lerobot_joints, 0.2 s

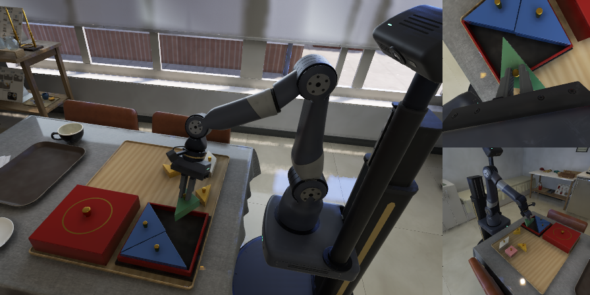R joints -8 15 99 25 59 -77, 439 136 873, 11 39 -92, 96 -29 -1, 13. Torso joints 327. Base. Camera 246 721 1496, 12 -80 -58, -98 -18 4
{"j1.pos": -8.0, "j2.pos": 14.7, "j3.pos": 99.3, "j4.pos": 25.5, "j5.pos": 58.6, "j6.pos": -77.4, "grip.pos": 12, "t1.pos": 327.0, "forward.pos": 0.0, "left.pos": 0.0, "turn_left.pos": 0.0}

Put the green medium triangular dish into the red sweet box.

{"j1.pos": -8.4, "j2.pos": 15.7, "j3.pos": 98.0, "j4.pos": 25.9, "j5.pos": 62.5, "j6.pos": -85.7, "grip.pos": 0, "t1.pos": 327.0, "forward.pos": 0.1, "left.pos": 0.0, "turn_left.pos": 0.0}
